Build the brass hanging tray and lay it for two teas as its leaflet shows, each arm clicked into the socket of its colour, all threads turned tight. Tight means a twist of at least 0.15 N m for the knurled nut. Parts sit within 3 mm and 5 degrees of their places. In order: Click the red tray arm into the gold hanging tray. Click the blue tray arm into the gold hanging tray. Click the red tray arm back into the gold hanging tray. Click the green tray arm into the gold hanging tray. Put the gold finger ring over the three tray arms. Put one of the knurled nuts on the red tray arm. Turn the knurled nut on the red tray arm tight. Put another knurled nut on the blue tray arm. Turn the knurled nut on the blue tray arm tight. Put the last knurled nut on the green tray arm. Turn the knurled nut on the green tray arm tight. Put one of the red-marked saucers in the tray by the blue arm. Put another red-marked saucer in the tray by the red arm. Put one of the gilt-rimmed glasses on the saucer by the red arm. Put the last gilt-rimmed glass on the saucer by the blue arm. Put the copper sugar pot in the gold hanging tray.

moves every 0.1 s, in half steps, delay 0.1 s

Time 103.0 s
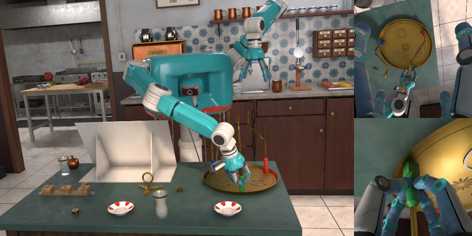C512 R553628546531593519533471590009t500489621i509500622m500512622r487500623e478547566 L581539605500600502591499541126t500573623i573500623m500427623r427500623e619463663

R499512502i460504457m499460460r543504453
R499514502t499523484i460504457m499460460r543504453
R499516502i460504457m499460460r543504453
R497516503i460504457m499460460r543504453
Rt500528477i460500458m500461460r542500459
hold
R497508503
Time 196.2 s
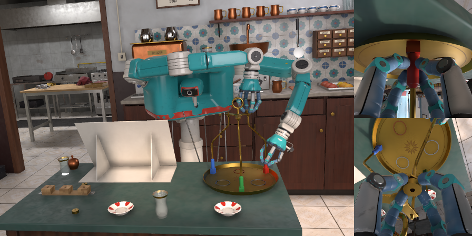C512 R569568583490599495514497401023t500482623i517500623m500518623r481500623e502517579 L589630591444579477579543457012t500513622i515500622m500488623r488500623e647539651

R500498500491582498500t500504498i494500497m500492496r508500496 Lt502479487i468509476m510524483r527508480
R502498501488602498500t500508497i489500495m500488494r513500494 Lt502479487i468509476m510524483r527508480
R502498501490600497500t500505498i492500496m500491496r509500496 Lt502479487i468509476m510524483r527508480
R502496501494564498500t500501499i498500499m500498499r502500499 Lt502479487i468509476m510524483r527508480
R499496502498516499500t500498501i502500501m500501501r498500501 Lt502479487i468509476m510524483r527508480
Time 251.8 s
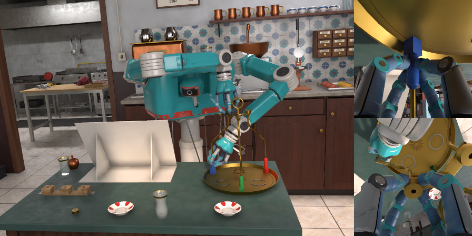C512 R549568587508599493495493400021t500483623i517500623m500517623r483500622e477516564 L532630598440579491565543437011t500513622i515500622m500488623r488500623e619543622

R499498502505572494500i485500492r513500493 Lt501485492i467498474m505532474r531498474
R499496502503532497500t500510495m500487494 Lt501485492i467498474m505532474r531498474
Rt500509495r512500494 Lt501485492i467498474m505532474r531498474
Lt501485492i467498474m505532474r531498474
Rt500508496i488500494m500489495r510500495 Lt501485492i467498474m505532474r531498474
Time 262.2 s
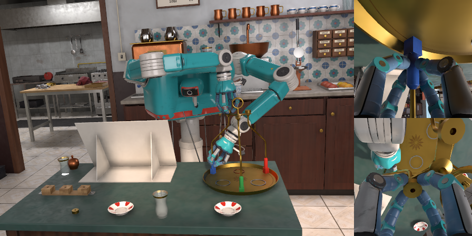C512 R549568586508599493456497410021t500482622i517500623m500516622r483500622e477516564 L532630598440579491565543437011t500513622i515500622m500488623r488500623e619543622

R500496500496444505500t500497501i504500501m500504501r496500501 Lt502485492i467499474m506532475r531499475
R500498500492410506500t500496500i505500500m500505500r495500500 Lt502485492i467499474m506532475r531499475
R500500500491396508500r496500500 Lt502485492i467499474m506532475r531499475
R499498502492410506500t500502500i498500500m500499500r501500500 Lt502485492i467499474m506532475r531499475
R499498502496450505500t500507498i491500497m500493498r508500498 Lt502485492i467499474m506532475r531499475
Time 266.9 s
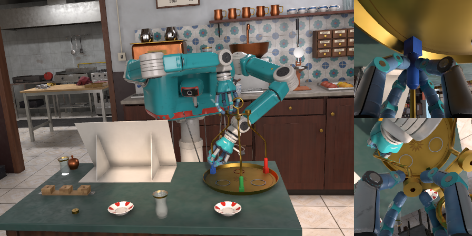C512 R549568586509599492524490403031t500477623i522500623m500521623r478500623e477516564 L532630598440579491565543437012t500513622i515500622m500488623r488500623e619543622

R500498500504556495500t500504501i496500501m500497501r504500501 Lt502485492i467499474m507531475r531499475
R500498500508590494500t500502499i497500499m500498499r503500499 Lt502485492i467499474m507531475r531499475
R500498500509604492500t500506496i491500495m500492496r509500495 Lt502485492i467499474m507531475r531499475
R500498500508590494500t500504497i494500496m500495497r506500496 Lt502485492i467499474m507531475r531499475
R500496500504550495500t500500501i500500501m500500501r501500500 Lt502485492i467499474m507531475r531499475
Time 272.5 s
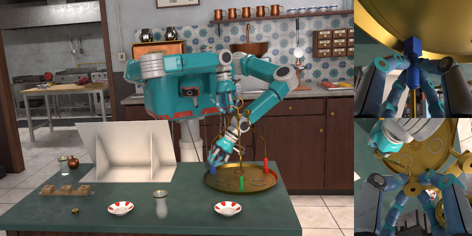C512 R549568587508599492513491401023t500482623i518500623m500518623r482500623e477516564 L532630598440579491565543437012t500513622i515500622m500488623r488500623e619544622

R500498500508592494500t500504498i494500497m500494497r506500497e502494501 Lt502485492i467499474m507531476r530499475
R500498500504550495500t500500501i500500501m500500501r500500501 Lt502485492i467499474m507531476r530499475
R500498500500498500500t500498501i503500501m500503501r497500501 Lt502485492i467499474m507531476r530499475
R500498500495444503500t500497501i504500501m500504501r496500501 Lt502485492i467499474m507531476r530499475
R500498500492410506500t500496500i505500500m500505500r495500500 Lt502485492i467499474m507531476r530499475
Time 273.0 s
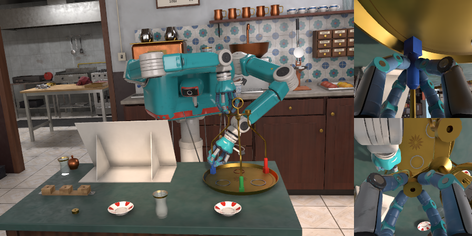C512 R549568586509599493459497409023t500481623i518500623m500517623r482500623e476516564 L532630598440579491565543437012t500513622i515500622m500488623r488500623e619543622

R499498502491396508500t500496500r497500500 Lt502485492i467499474m507531476r530499475
R499498502492410506500t500502499i498500499m500499500r501500500 Lt502485492i467499474m507531476r530499475
R500498500496450505500t500507498i491500497m500493498r507500498 Lt502485492i467499474m507531476r530499475
R500498500500502500500t500506500i495500500m500496501r505500500 Lt502485492i467499474m507531476r530499475
R500498500505556497500i496500501m500497501r504500501 Lt502485492i467499474m507531476r530499475
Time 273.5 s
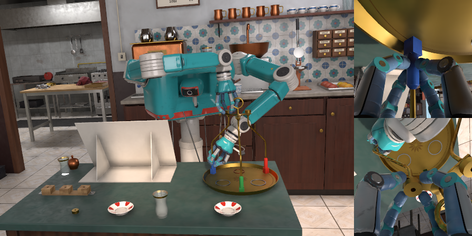C512 R549568586509599492530490405025t500480623i519500623m500519622r480500623e476516564 L532630598440579491565543437012t500513622i515500622m500488623r488500623e619543622

R500498500508590494500t500502499i496500499m500497499r503500499 Lt502485492i467499474m507531476r530499475
R500498500509604492500t500506496i491500495m500491495r508500495 Lt502485492i467499474m507531476r530499475
R500498500508592494500t500507496i490500494r509500495 Lt502485492i467499474m507531476r530499475
R500498500504552495500m500493496 Lt502485492i467499474m507531476r530499475
Rm500494497 Lt502485492i467499474m507531476r530499475
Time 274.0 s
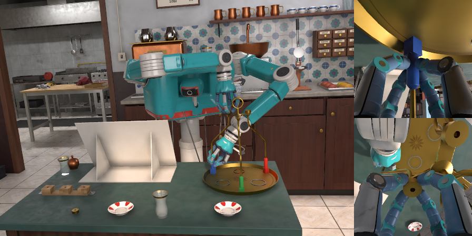C512 R549568586508599493460497408020t500482623i517500622m500516622r483500622e477516564 L532630598440579491565543437012t500513622i515500622m500488623r488500623e619543622

Ri492500496 Lt502485492i467499474m507531476r530499475
R500496500500500500500 Lt502485492i467499474m507531476r530499475
Rt500504499i495500498m500496499r505500498 Lt502485492i467499474m507531476r530499475
R500496500500498500500t500501500i499500500m500499500r501500500 Lt502485492i467499474m507531476r530499475
R500496500499482502500t500499500i501500500m500501500r499500500 Lt502485492i467499474m507531476r530499475
R500498500495444503500t500497500i502500500m500502500r498500500 Lt502485492i467499474m507531476r530499475
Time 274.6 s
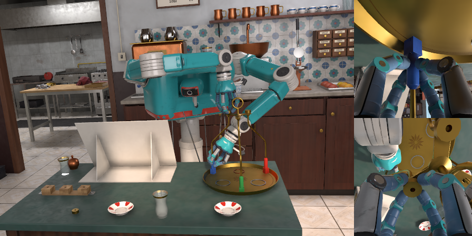C512 R549568586508599493456497410021t500482623i517500623m500516622r483500622e476516564 L532630598440579491565543437012t500513622i515500622m500488623r488500623e619543622

R500498500492410506500i503500499m500503499r497500499 Lt502485492i467499474m507531476r530499475
R499498502491394508500r498500500 Lt502485492i467499474m508531476r530499475
R499498502492408506500t500503500i499500501m500500501r501500501 Lt502485492i467499474m508531476r530499475
R499498502496450505500t500504498i495500499m500496499r504500499 Lt502485492i467499474m508531476r530499475
R500498500500504500500t500501500i501500501m500502502r500500501 Lt502485492i467499474m508531476r530499475
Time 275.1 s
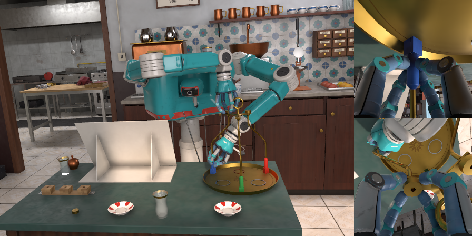C512 R549568586509599492529490405025t500481623i519500623m500519622r480500623e476516564 L532630598440579491565543437012t500513622i515500622m500488623r488500623e619543622

R500498500504556495500i501500500m500501501r499500500 Lt502484492i467499474m508531476r530499475
R500498500508590494500t500504499i495500498m500497499r504500499 Lt502485492i467499474m508531476r530499475
R500498500509604492500t500508497i489500496m500490496r510500496 Lt502484492i467499474m508531476r530499475
R500498500508590494500i490500496r510500496 Lt502484491i467499474m508531476r530499475
R500498500504550495500t500502498i496500498m500497498r504500498 Lt502484491i467499474m508531476r530499475
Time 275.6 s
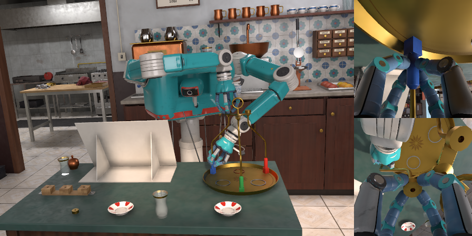C512 R549568587509599493467496406020t500483622i516500622m500516622r483500622e477516564 L532630598440579491565543437012t500513622i515500622m500488623r488500623e619543622

R500498500500500500500t500497500i503500500m500504500r497500500 Lt502484491i467499474m508531476r530499475
R500496500495446503500t500495501i506500502m500507502r494500501 Lt502484491i467499474m508531476r530499475
R500496500492408506500t500495501i507500502m500507502r494500501 Lt502484491i467499474m508531476r530499475
R499498502491394508500i505500501 Lt502484491i467499474m508531476r530499475
R499500502492410506500t500505500i495500500m500496500r504500500 Lt502484491i467499474m508531476r530499475
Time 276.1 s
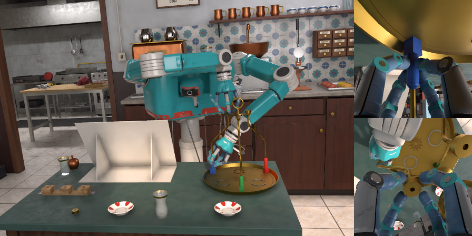C512 R549568586509599492500492400030t500478623i522500623m500522623r478500623e476516564 L532630598440579491565543437011t500513622i515500622m500488623r488500623e619543622

R500498500496452505500t500505500i495500500m500495500r504500500 Lt502484491i467499474m508531476r530499475
R500498500500502500500t500505500i495500500m500495500r505500500 Lt502484491i467499474m508531476r530499475
R500498500504554495500t500501500i498500500m500498500 Lt502484491i467499474m508531476r530499475
R500498500508590494500t500504498i494500497m500495497r505500498 Lt502484491i467499474m508531476r530499475
R500498500509606492500t500508496i489500494m500490495r510500495 Lt502484491i467499474m508531476r530499475
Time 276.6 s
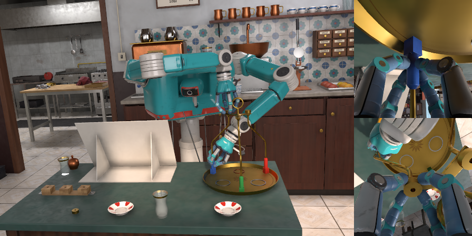C512 R549568586509599492504492400023t500482624i518500624m500518623r482500623e477516564 L532630598440579491565543437011t500513622i515500622m500488623r488500623e619543622

R500498500508592494500t500505498i493500497m500493497r507500497 Lt502484491i467499474m508531476r530499475
R500496500504550495500t500500501i500500501m500500501r501500500 Lt502484491i467499474m508531476r530499475
R500496500500498500500t500498501i503500501m500503501r497500501 Lt502484491i467499474m508531476r530499475
R500496500495444503500t500497500i504500501m500505501r496500501 Lt502484491i467499474m508531476r530499475
R500498500492408506500t500496499i505500500m500505500r495500500 Lt502484491i467499474m508531476r530499475
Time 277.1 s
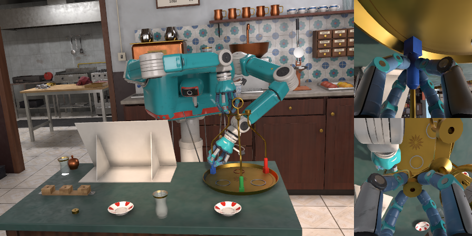C512 R549568586509599493463496407023t500481624i518500623m500517623r481500623e477516564 L532630598440579491565543437011t500513622i515500622m500488623r488500623e619543622

R499498502491394508500t500496500i505500500m500505501 Lt502484491i467499474m508531476r530499475
R499498502492410506500t500502500i498500499m500499500r502500500 Lt502484491i467499474m508531476r530499475
R499498502496452505500t500507498i491500497m500492498r508500498 Lt502484491i467499474m508531476r530499475
R500498500500502500500t500506500i494500500m500494500r505500500 Lt502484491i467499474m508531476r530499475
R500498500505556497500t500501500i499500500m500498500r501500500 Lt502484491i467499474m508531476r530499475
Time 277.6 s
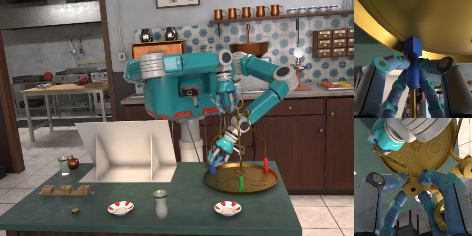C512 R549568587508599492530490405023t500482623i518500623m500518623r482500623e476516564 L532630598440579491565543437011t500513622i515500622m500488623r488500623e619543622

R500498500508590494500t500504498i494500497m500495497r505500497 Lt502484491i467499474m508531476r530499475
R500498500509604492500t500508496i489500495m500490495r510500495 Lt502484491i467499474m508531476r530499475
R500498500506590492500t500505498i494500497m500494497r506500497 Lt502484491i467499474m508531476r530499475
R500496500504550495500t500500501i500500501m500500501r500500501 Lt502484491i467499474m508531476r530499475
R500496500500498500500t500498501i503500501m500503501r497500501 Lt502484491i467499474m508531476r530499475
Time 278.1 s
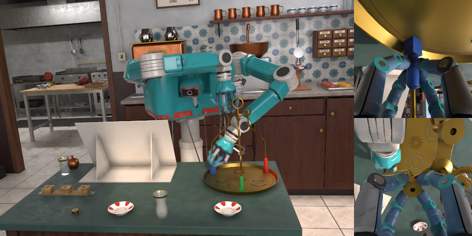C512 R549568586509599492457497410020t500482623i517500622m500516622r483500622e477516564 L532630598440579491565543437011t500513622i515500622m500488623r488500623e619543622

R500498500496446505500t500497500i504500501m500504501r496500501 Lt502484491i467499474m508531476r530499475
R500498500492410506500t500496500i505500500m500505500r495500500 Lt502484491i467499474m508531476r530499475
R499498502491396508500t500496500m500505500r497500500 Lt502484491i467499474m508531476r530499475
R499498502492410506500t500502500i498500500m500499500r501500500 Lt502484491i467499474m508531476r530499475
R500498500496450505500t500507498i491500498m500492498r507500498 Lt502484491i467499474m508531476r530499475
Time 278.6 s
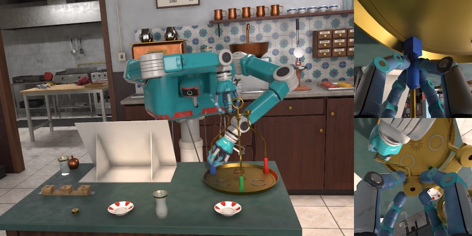C512 R549568586508599492518491402031t500477624i522500623m500522623r478500623e477516564 L532630598440579491565543437011t500513622i515500622m500488623r488500623e619543622

R500498500500502500500t500506499i495500500m500495500r504500500 Lt502484491i467499474m508531476r530499475
R502498501504556495500t500502500i496500500m500496500r504500500 Lt502484491i467499474m508530477r530499475
R500498500508590494500t500503499i496500498m500498499r502500499 Lt502484491i467499474m508530477r530499475
R500498500509604492500t500507497i490500495m500492496r508500496 Lt502484491i467499474m508530477r530499475
R500498500508592494500t500509496i489500494m500490495r510500495 Lt502484491i467499474m508531477r530499475
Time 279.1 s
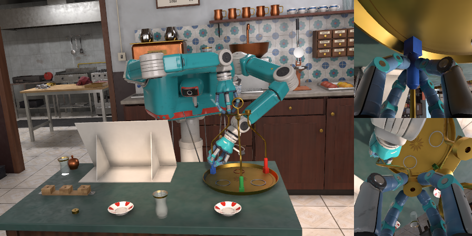C512 R549568586508599493485494401022t500482623i517500623m500517623r482500622e477516564 L532630598440579491565543437011t500513622i515500622m500488623r488500623e619543622

R500498500504552495500t500508496m500492496r509500496 Lt502484491i467499474m508531477r530499475
Lt502484491i467499474m508530477r530499475
Ri491500496 Lt502484491i467499474m508531476r530499475
Lt502484491i467499474m508531476r530499475
Rt500504498i494500498m500495498r505500498 Lt502484491i467499474m508530476r530499475
R500496500500498500500t500501500i499500500m500499500r501500500 Lt502484491i467499474m508530477r530499475
R500496500499482502500t500499500i501500500m500501500r499500500 Lt502484491i467499474m508530477r530499475
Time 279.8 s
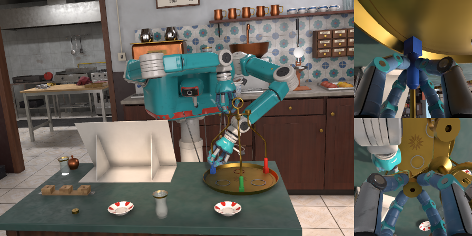C512 R549568586509599493454497411020t500483623i516500623m500516622r483500622e477516564 L532630598440579491565543437011t500513622i515500622m500488623r488500623e619543622

R500498500495444503500t500498500i502500500m500503500r497500500 Lt502484491i467499474m508530477r530499475
R499498502492410506500t500497500i503500500m500503500r497500500 Lt502484491i467499474m508530477r530499475
R499498502491394508500i503500500m500503500 Lt502484491i467499474m508530477r530499475
R500498500492408506500t500504500i497500500m500498501r503500501 Lt502484491i467499474m508530477r530499475
R500498500496450505500r503500501 Lt502484491i467499474m508530477r530499475
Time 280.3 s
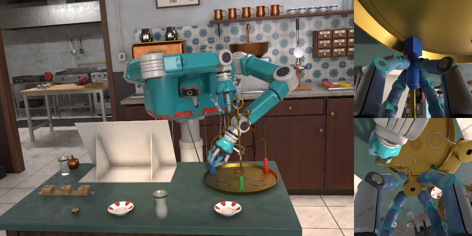C512 R549568586509599492509492401026t500479623i519500623m500519622r480500622e477516564 L532630598440579491565543437012t500513622i515500622m500488623r488500623e619543622

R499498502500504500500r504500501 Lt502484491i467499474m508530477r530499475
R500498500504556495500t500503499i497500499m500498499r502500499 Lt502484491i467499474m508530477r530499475
R500498500508590494500t500507497i491500496m500492496r508500496 Lt502484491i467499474m508530477r530499475
R500498500509604492500t500511494i485500492m500487493r514500492 Lt502484491i467499474m508530477r530499475
R500498500508592494500t500507497i491500496m500492496r509500496 Lt502484491i467499474m508530477r530499475
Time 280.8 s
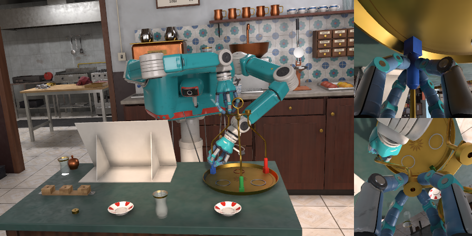C512 R549568586508599492495493400021t500482624i517500623m500517623r482500623e477516564 L532630598440579491565543437012t500513622i515500622m500488623r488500623e619543622

R500496500504550495500t500501500i499500500m500500501r500500501 Lt502484491i467499474m508530477r530499475
R500496500500498500500t500498501i503500501m500503501r497500501 Lt502484491i467499474m508530477r530499475
R500498500495444503500t500496500i504500500m500504501r496500501 Lt502484491i467499474m508530477r530499475
R500498500492410506500t500496500i505500500m500505500r495500500 Lt502484491i467499474m508530477r530499475
R499498502491396508500t500495500i505500500 Lt502484491i467499474m508530477r530499475
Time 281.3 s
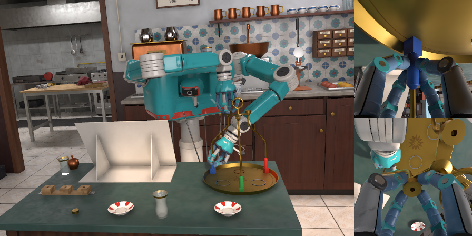C512 R549568586509599492471495404024t500481624i518500623m500518623r481500623e477516564 L532630598440579491565543437012t500513622i515500622m500488623r488500623e619543622

R499498502492410506500t500503499i498500500m500498500r502500499 Lt502484491i467499474m508530477r530499475
R499498502496450505500t500508497i491500497m500492497r509500497 Lt502484491i467499474m508530477r530499475
R500498500500502500500t500507499i495500500m500495500r505500500 Lt502484491i467499474m508530477r530499475
R500498500504556495500i499500500r504500500 Lt502484491i467499474m508530477r530499475
R500498500508590494500t500503499i496500498m500497499r502500499 Lt502484491i467499474m508530477
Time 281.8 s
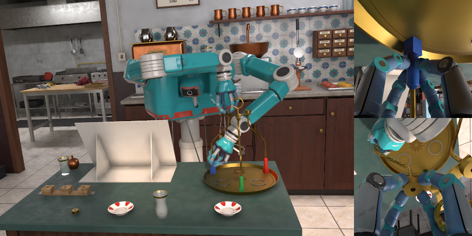C512 R549568587508599492527490404022t500482623i518500623m500517622r483500622e477516564 L532630598440579491565543437012t500513622i515500622m500488623r488500623e619543622

R500498500509604492500t500507496i489500494m500490495r509500495e502494501 Lt502484491i467499474m508530477
R500498500508590494500t500505498i493500497m500494497r506500497 Lt502484491i467499474m508530477
R500498500504550495500t500501500i500500501m500500501r501500500 Lt502484491i467499474m508530477
R500496500500498500500t500498501i503500501m500503501r498500501 Lt502484491i467499474m508530477
R500498500495446503500t500497500i504500501m500504501r496500501 Lt502484491i467499474m508530477
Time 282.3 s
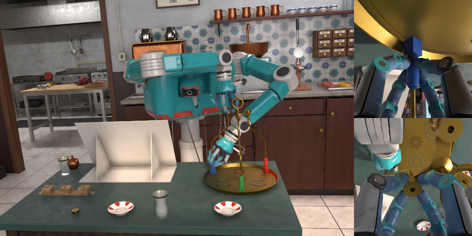C512 R549568587508599492455497411021t500482623i517500623m500516622r483500622e477516564 L532630598440579491565543437012t500513622i515500622m500488623r488500623e619543622

R500498500492410506500t500496500i505500500m500505500r495500500 Lt502484491i467499474m508530477
R500498500491394508500t500496500r496500500 Lt502484491i467499474m508530477
R500498500492410506500t500502500i498500500m500499500r501500500 Lt502484491i467499474m508530477
R499498502496452505500t500507498i492500498m500492498r507500498 Lt502484491i467499474m508530477
R499498502500502500500t500506499i495500500m500495500r504500500 Lt502484491i467499474m508530477
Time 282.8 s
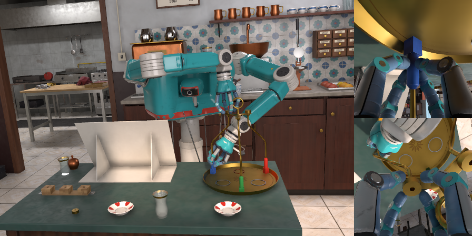C512 R549568586509599492524490404030t500478624i522500623m500521623r478500623e477516564 L532630598440579491565543437012t500513622i515500622m500488623r488500623e619543622

R500498500505554497500t500502500i496500500r504500501 Lt502484491i467499474m508530477
R500498500508590494500t500503498i496500498m500497498r502500499 Lt502484491i467499474m508530477
R500498500509606492500t500508496i490500495m500490495r509500496 Lt502484491i467499474m508530477
R500498500508592494500t500505498i493500497m500494497r506500497 Lt502484491i467499474m508530477
R500498500504550495500t500500501i500500501m500500501r501500500 Lt502484491i467499474m508530477
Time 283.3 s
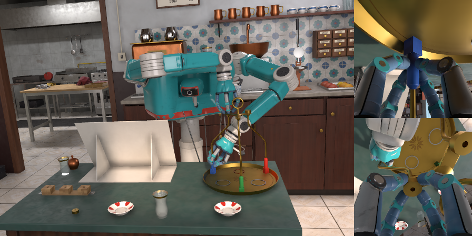C512 R549568586508599493475495403021t500482623i517500623m500516622r483500622e477516564 L532630598440579491565543437012t500513622i515500622m500488623r488500623e619543622

R500496500498498499500t500498501i503500501m500503501r498500501 Lt502484491i467499474m508530477
R500496500495444503500t500497501i504500501m500504501r496500501 Lt502484491i467499474m508530477
R500498500492408506500t500496500i505500500m500505500r495500500 Lt502484491i467499474m508530477
R500500500491396508500t500496500m500505500 Lt502484491i467499474m508530477
R499498502492410506500t500504499i497500499m500498500r502500500 Lt502484491i467499474m508530477
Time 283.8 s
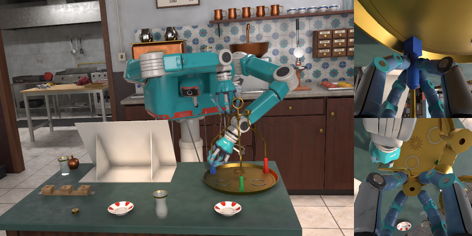C512 R549568586509599492490493401027t500479624i520500624m500520623r480500623e476516564 L532630598440579491565543437012t500513622i515500622m500488623r488500623e619543622

R499498502496450505500t500509497i490500496m500491497r509500497 Lt502484491i467499474m508530477r530499476
R500498500500502500500t500506499i494500499m500495500r505500500 Lt502484491i467499474m508530477r530499476
R500498500505556497500t500501499i499500499m500499499r501500499 Lt502484491i467499474m508530477
R500498500508590494500t500505498i494500498m500495498r505500498 Lt502484491i467499474m508530477
R500498500509604492500t500510495i487500494m500488494r512500494 Lt502484491i467499474m508530477
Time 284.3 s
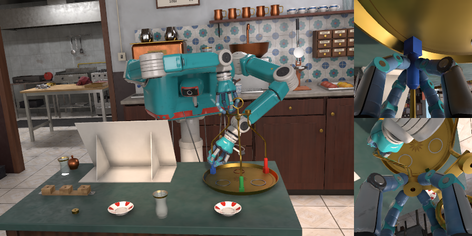C512 R549568587508599493513491401022t500482623i518500623m500517623r482500623e477516564 L532630598440579491565543437012t500513622i515500622m500488623r488500623e619543622

R500498500508592494500t500512494i485500492m500486493r514500493 Lt502484491i467499474m508530477
R500496500504552495500m500488494 Lt502484491i467499474m508530477
Rt500510495i487500493 Lt502484491i467499474m508530477
R500496500500502500500 Lt502484491i467499474m508530477
Lt502484491i467499474m509530477
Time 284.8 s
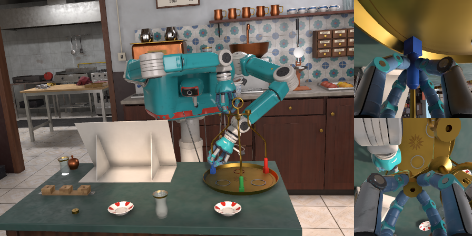C512 R549568587509599493454497411019t500483622i516500622m500516621r484500622e477516564 L532630598440579491565543437012t500513622i515500622m500488623r488500623e619543622

Lt502484491i467499474m509530477r530499476
Rt500506497i492500497m500493497r508500497 Lt502484491i467499474m509530477r530499476
R500496500500498500500t500501500i499500500m500499500r501500500 Lt502484491i467499474m509530477r530499476
R500496500497482500500t500499500i501500500m500501500r499500500 Lt502484491i467499474m509530477r530499476
R500498500495442503500t500498500i502500500m500502500r498500500 Lt502484491i467499474m509530477r530499476
R500498500492410506500t500498499i503500499m500503499r498500499 Lt502484491i467499474m509530477r530499476
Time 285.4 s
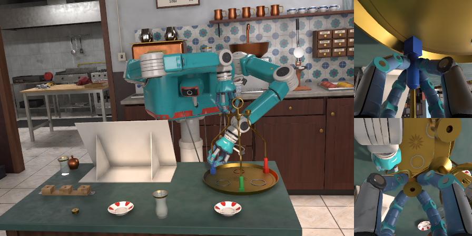C512 R549568586508599492458496409021t500482623i517500622m500517622r482500622e477516564 L532630598440579491565543437012t500513622i515500622m500488623r488500623e619543622

R499498502491396508500m500502500 Lt502484491i467499474m509530477r530499476
R499498502492410506500t500504500i498500501m500498501r503500501 Lt502484491i467499474m509530477r530499476
R500498500497450503500t500503501i498500502m500499502r502500502 Lt502484491i467499474m509530477r530499476
R500498500500502500500t500503501i498500501m500498501 Lt502484491i467499474m509530477r530499476
R500498500505556497500t500501499i499500499m500499499r501500499 Lt502484491i467499474m509530477r530499476
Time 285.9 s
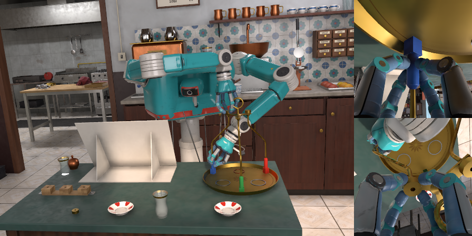C512 R549568587509599493530490405023t500482623i518500623m500518623r482500623e476516564 L532630598440579491565543437012t500513622i515500622m500488623r488500623e619543622

R500500500508590494500t500506497i493500496m500493496r507500496 Lt502484491i467499474m509530477r530499476
R500500500509604492500i492500496m500492496r509500496 Lt502484491i467499474m509530477r530499476
R500498500508590494500t500503498i496500498m500496498r504500498 Lt502484491i467499474m509530477r530499476
R500496500504550495500t500500501i500500501m500500501r500500501 Lt502484491i467499474m509530477r530499476
R500496500500498500500t500498501i503500501m500503501r498500501 Lt502484491i467499474m509530477r530499476
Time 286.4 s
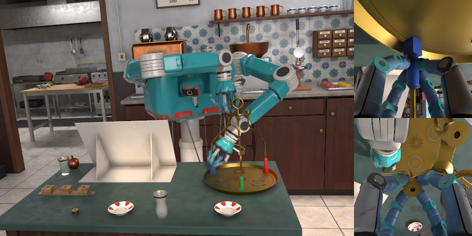C512 R549568587509599493461497408020t500482623i517500622m500516622r483500622e477516564 L532630598440579491565543437012t500513622i515500622m500488623r488500623e619543622

R500498500495446503500t500497501i504500501m500504501r496500501 Lt502484491i467499474m509530477r530499476
R500498500492410506500t500496500i505500500m500505500r496500500 Lt502484491i467499474m509530477r530499476
R499498502491394508500i503500500r496500500 Lt502484491i467499474m509530477r530499476
R499498502492410506500t500503499i499500499m500499500r502500499 Lt502484491i467499474m509530477r530499476
R499498502496452505500t500508497i492500497m500493498r508500497 Lt502484491i467499474m509530477r530499476
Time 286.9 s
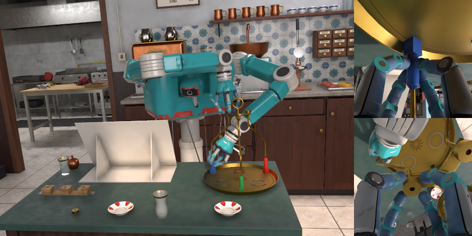C512 R549568586509599493509492401030t500478624i522500623m500521623r479500623e476516564 L532630598440579491565543437012t500513622i515500622m500488623r488500623e619543622

R500498500500502500500t500506499i495500500m500496500r505500500 Lt502484491i467499474m509530477r530499476
R500498500504554495500t500501501m500497501r504500501 Lt502484491i467499474m509530477r530499476
R500498500508590494500t500502499i499500499m500499499r501500499 Lt502484491i467499474m509530477r530499476
R500498500509606492500t500506497i493500496m500492496r507500496 Lt502484491i467499474m509530477r530499476
R500498500508592494500t500504497i495500497m500495497r505500497 Lt502484491i467499474m509530477r530499476
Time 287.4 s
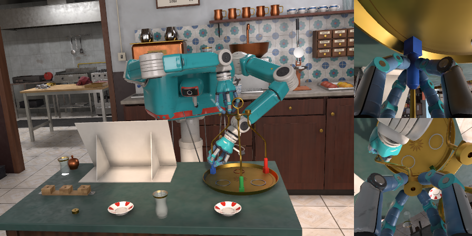C512 R549568587509599493495493400023t500482624i518500623m500518623r483500623e476516564 L532630598440579491565543437012t500513622i515500622m500488623r488500623e619543622

R500498500504550495500t500500501i500500501m500500501r501500501 Lt502484491i467499474m509530477r530499476
R500496500500498500500t500498501i502500501m500503501r498500501 Lt502484491i467499474m509530477r530499476
R500496500495444503500t500497501i504500501m500504501r497500501 Lt502484491i467499474m509530477r530499476
R500498500492408506500t500496500i504500500m500505500r496500500 Lt502484491i467499474m509530477r530499476
R500500500491394508500t500496500r496500500 Lt502484491i467499474m509530477r530499476
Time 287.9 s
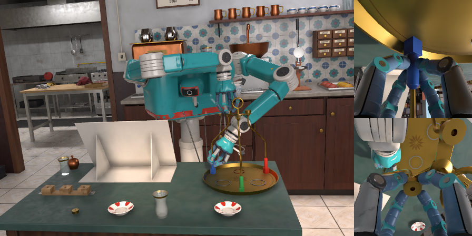C512 R549568586509599493471495404025t500480624i519500623m500519623r481500623e476516564 L532630598440579491565543437012t500513622i515500622m500488623r488500623e619543622

R500498500492410506500t500505499i496500500m500496500r504500500 Lt502484491m509530477r530499476
R499498502496452505500i496500500m500496500 Lt502484490m509530477
R499498502500502500500i496500500 Lt502484490m509530477
R500498500504556495500t500501499i499500499r502500499 Lt502484491m509530477r530499476
R500498500508590494500t500505497i493500497m500494497r507500496 Lt502484491m509530477r530499476
